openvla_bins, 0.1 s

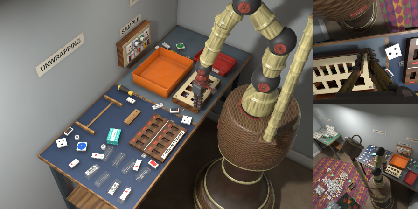R 229 2 1884, 0 66 75, -64 58 -51, 7. Base. Camera 1474, 0 -66 -75

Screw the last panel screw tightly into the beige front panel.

127 128 128 128 153 156 0 128 128 128
